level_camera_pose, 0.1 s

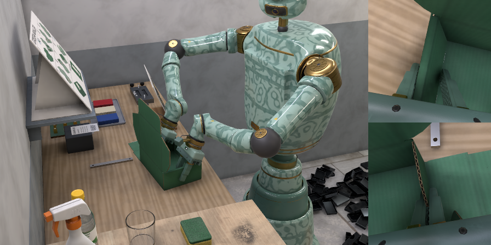R -136 896 1474, -45 86 -25, -48 0 88, 2. L -30 879 1289, -41 89 -22, -46 0 89, 36. Base. Camera 917, -1 46 89, 100 2 0
R466724619455586475452500588002 L493720572459589478454500589036 B500500500

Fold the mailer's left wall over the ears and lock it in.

R466726618457587476452501588000 L493723570456587477454500589023
